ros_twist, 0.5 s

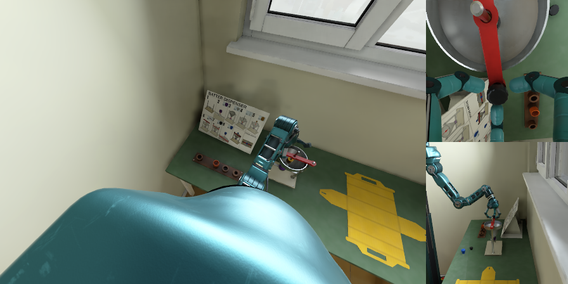R 564 -72 233, 0 0 -100, -84 55 0, 38, tips 0 -27 136, 24 14 137, -23 14 136. Base. Camera 92 37 875, 46 26 -85, 50 -87 0

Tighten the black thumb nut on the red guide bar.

twist: {linear: {x: 0.000, y: 0.000, z: 0.000}, angular: {x: 0.00, y: 0.00, z: 0.00}}
gripper: {position: 0.027}
thumb: {thumb_x: 0.000, thumb_y: 0.007, thumb_z: 0.000}
index: {index_x: -0.009, index_y: -0.007, index_z: 0.000}
middle: {middle_x: 0.006, middle_y: -0.006, middle_z: 0.002}
cmd_vel: {linear: {x: 0.000, y: 0.000}, angular: {z: 0.000}}
